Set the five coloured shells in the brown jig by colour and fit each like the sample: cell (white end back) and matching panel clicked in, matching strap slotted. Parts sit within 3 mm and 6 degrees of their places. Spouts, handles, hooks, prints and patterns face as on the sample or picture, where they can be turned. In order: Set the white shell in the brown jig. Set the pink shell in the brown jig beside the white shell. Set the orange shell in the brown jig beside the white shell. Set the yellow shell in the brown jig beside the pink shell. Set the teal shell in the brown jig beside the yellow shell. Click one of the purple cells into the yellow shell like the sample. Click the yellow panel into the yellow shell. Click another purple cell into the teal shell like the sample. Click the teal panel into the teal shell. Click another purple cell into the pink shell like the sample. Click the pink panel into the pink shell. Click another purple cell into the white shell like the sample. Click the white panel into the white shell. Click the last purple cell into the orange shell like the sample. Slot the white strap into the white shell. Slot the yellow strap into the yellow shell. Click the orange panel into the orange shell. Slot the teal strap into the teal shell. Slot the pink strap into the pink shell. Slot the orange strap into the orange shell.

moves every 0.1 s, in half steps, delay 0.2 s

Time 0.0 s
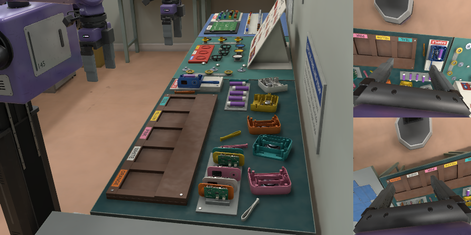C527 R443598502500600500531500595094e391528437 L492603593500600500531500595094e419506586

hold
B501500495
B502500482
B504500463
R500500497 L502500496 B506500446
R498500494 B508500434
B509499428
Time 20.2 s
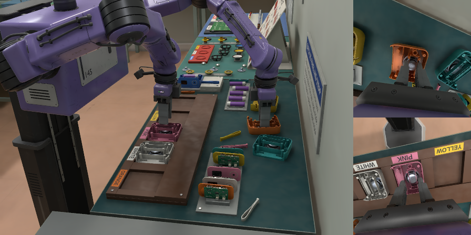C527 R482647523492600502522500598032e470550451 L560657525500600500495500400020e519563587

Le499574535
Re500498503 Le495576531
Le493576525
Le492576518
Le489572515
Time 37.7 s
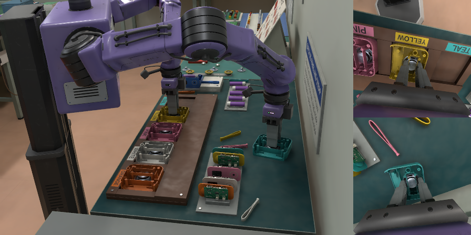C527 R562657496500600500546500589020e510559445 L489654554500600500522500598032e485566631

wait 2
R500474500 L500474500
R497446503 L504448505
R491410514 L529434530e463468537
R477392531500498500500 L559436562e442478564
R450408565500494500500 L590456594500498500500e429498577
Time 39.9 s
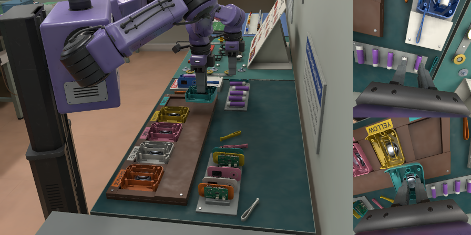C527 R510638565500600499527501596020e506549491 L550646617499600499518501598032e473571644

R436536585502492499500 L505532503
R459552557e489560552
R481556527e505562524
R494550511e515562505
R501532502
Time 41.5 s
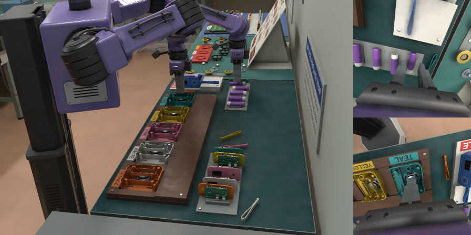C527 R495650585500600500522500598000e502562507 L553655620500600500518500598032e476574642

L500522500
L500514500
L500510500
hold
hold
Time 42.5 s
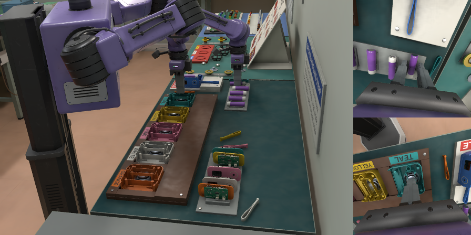C527 R495650585500600500522500598000e502562507 L553659620500600500518500598016e477576641

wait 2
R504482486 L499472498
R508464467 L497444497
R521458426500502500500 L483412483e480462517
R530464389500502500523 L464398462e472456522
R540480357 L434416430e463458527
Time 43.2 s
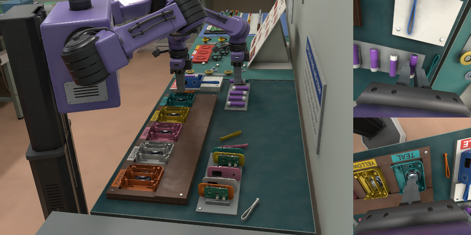C527 R496646581500600500522500598000e504559503 L553653619500600500518500598016e476573642

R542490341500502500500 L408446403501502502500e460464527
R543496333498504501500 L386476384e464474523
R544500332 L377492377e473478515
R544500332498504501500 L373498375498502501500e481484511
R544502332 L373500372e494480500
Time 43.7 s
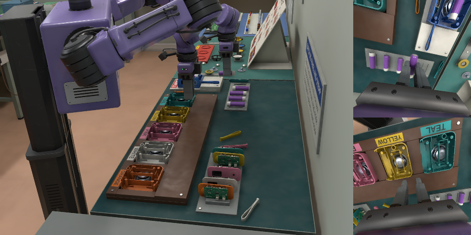C527 R505643552501600501524499597023e511551476 L536642602501600501519499598016e468566647

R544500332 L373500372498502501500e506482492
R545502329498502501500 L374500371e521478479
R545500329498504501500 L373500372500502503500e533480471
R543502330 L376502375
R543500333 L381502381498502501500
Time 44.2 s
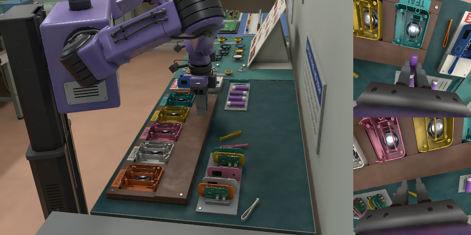C527 R514643519500600501525499597023e506548445 L512642578501600501520499598016e470562645

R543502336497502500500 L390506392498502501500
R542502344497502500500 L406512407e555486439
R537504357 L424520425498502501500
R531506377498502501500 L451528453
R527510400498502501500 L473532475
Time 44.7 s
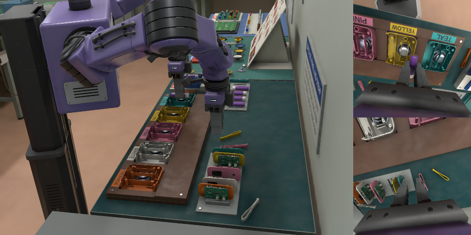C527 R522643488501600501527499596023e491550419 L492643557500600501521499598016e480558634

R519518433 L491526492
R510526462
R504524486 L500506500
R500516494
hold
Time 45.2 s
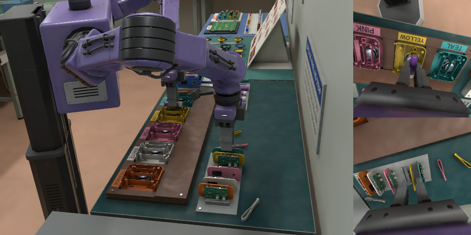C527 R526647475500600501528499596023e485553412 L489648554500600500521500598016e483560631

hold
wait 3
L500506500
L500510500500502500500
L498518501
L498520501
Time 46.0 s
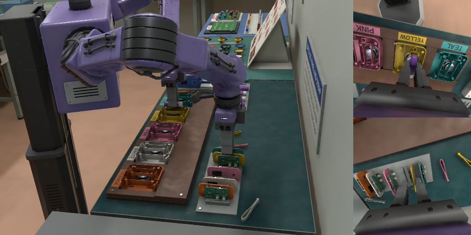C527 R526647474500600500528500596023e485554412 L489648554500600500521500598016e483560631

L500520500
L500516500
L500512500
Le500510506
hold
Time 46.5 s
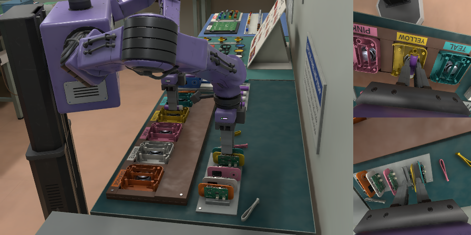C527 R526647474500600500528500596023e485554412 L489651554500600500522500598016e484562630

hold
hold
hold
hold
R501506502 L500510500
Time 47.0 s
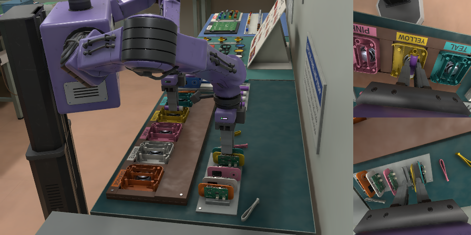C527 R525647474500600500528500596023e485554412 L489652554500600500522500598016e484563631

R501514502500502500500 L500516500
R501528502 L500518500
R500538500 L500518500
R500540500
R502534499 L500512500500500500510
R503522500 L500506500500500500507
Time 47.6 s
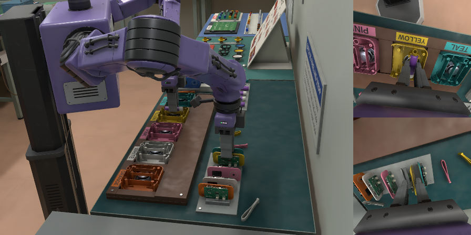C527 R525652475500600500529500596023e487555413 L489652554500600500522500597016e484563630

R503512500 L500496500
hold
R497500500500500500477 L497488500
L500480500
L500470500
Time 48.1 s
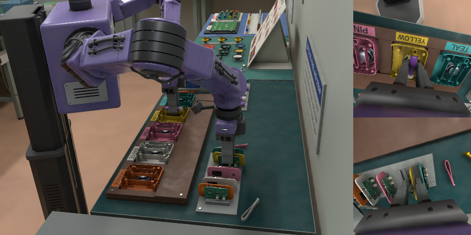C527 R526655475500600500529499596010e488556413 L488653554500600500522500597023e484563630

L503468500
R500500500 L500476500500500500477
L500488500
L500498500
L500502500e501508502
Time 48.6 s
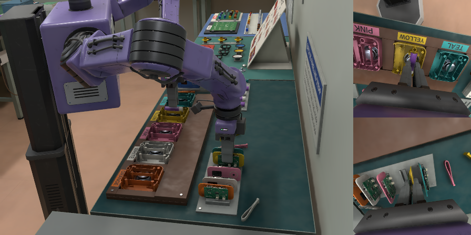C527 R525655474500600500529500596010e488556413 L489648554501600500522500598000e483559631

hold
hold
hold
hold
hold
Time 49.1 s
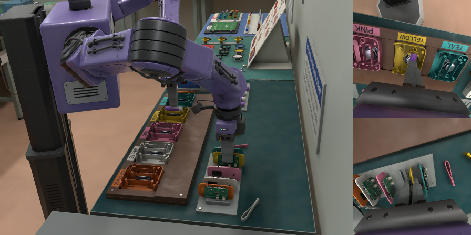C527 R526655474500600500529500596010e488556414 L489648554500600500522500598000e483560631

hold
R500472500 L500504500
R498442504500502500500 L500510500
R492410515500518500500 L500512500
R482400531500540500500 L498514501
R468420552500568500500 L498514501
R457452569498592501500 L498514501
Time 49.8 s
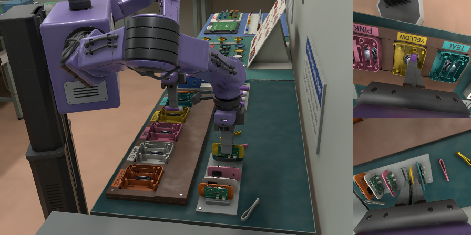C527 R525645476500600501536499593010e485553412 L489650554500600500522500598000e484561631

R452480582498606501500 L498520501
R451494587500612500500 L498522501
R450500589502614499500 L500524503
R450502589502614499500 L500522503
R450502589502616499500 L501498504
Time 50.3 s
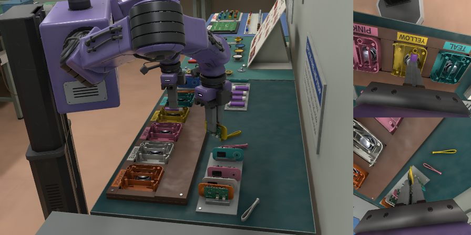C527 R516638491500600499586500551010e491548419 L489650554501600500522500598000e484561630

R451502590502616499500 L511472509e486490515
R451500590502616499500 L547458533e469488532
R448500590503616500500 L588450559500500500533e455492552
R447498588503616500500 L623464584e452504555
R447500588503616500500 L642480596e458512550
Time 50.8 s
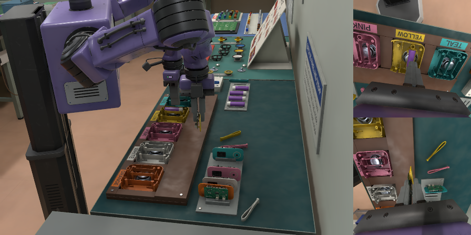C527 R506638508501600499597499476010e501548433 L494646557500600500522500598019e481560634

R450500589502616499500 L651492604e471522536
R450502589502616499500 L653498606e484524522
R450500589502616499500 L653500606e500522506
R449500587502614499500 L650500603e509524498
R450502583503608500500 L643504598502498499500
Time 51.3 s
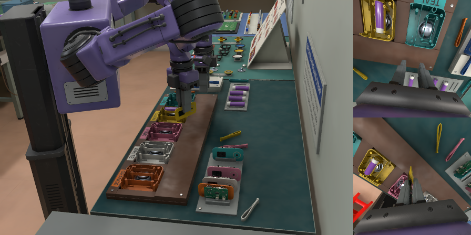C527 R496638525500600499552499415010e509550450 L523643577500600500522500598033e475564641

R452508576501602502500 L633512589
R461520565501588502500 L607530571
R469530553500572500500 L579544551
R479540534502546499500 L546552529e518534484
R487540519 L522548513
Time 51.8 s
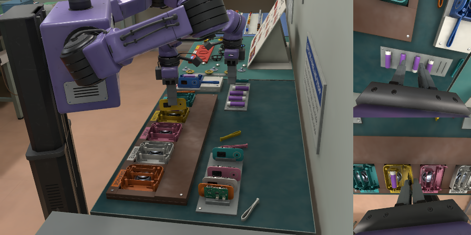C527 R487641540500600499489499401010e512554466 L547647593499600500521500598033e480568638

R495530507 L510534502
hold
hold
L499502498
hold
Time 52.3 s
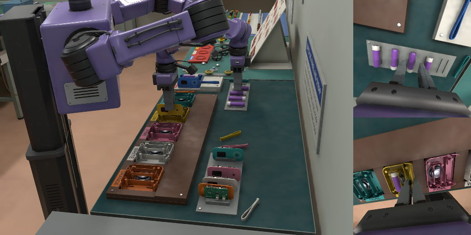C527 R486646542500600500478500402010e513558470 L550653595500600500521500598033e481572636

hold
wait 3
R500508500501500507500
R500514500502500511500
R499522498
R499522498
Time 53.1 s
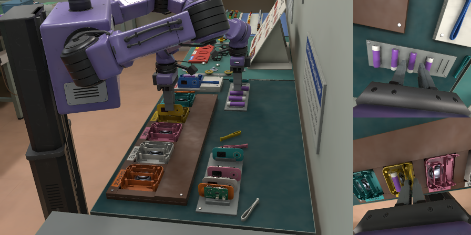C527 R486646542499600500478500402010e514559469 L550653595500600500521500598033e481572636

R502516499
R503510500
R503508500499500496500
R503508500499500490500
Re499486517
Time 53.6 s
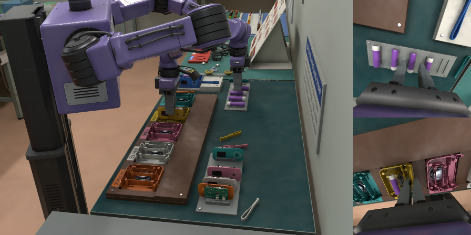C527 R486650542495600501478500402010e514562469 L550653595500600500521500598033e481572636

R500504500499500493500
hold
hold
hold
hold
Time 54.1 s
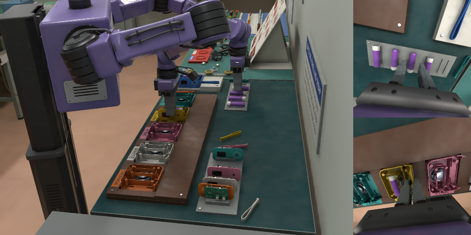C527 R486651542500600500478500402010e514560471 L550653595500600500521500598033e482571636

hold
R499508498
R499516498
R499522498
R500524500
R500524500
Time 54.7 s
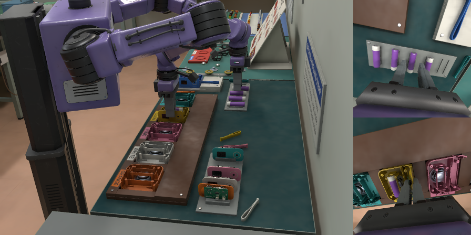C527 R486653542500600500478500402010e514561472 L550653595500600500521500598033e481571636

R500526500
R500528500
R501526502
R500516500
R500506500
R500504500
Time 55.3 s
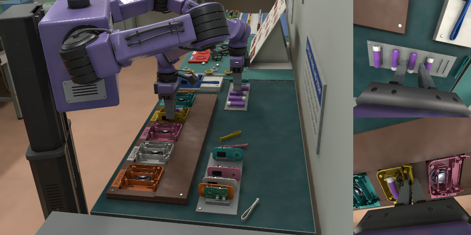C527 R486654542500600501478500402010e514562472 L549653595500600501521499598033e482571636

hold
hold
hold
hold
hold
hold
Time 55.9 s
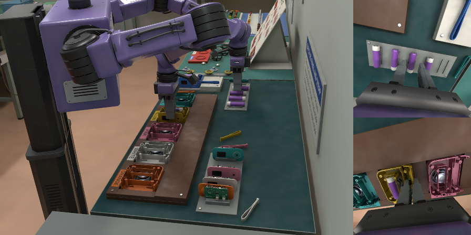C527 R486654542500600500478500402010e514562472 L550653595500600500521500598033e481571636

R500504500500500500511 L502506499
L503514497
L503522497
L502526499
L500526500
L500522500
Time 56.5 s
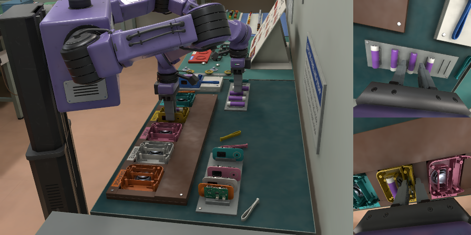C527 R486654542500600500478500402021e514562472 L550656595500600500521500598033e482572635

L500516500
L500510500
hold
hold
hold
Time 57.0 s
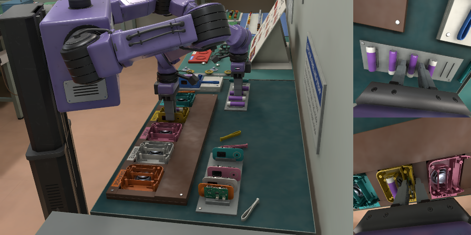C527 R486654542500600500478500402021e514562472 L550659595500600500521500598033e483574635

L500500500500502500467
hold
hold
hold
hold
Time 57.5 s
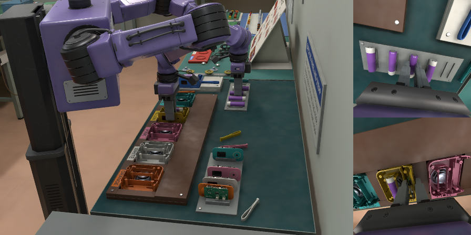C527 R486654542500600500478500402021e514562472 L550659595500600500522500598016e483574635

hold
R500474500 L500470500
R505448493 L494440500
R527434461 L472410495e473454526
R554440422 L437400488e456450541
R576460383 L392420477e438460557
R590478363 L357450470e425468563
